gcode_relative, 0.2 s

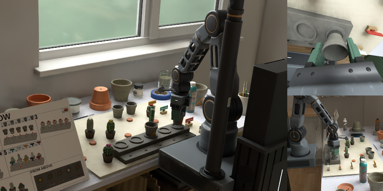R 334 -63 104, 0 0 -100, 39 -92 0, 54. Base. Camera -858 1238 846, 69 -63 -35, -65 -75 7

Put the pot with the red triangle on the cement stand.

G91 G1 X0.0 Y-0.1 Z-7.5 A0.0 B0.0 C0.0 S44.2
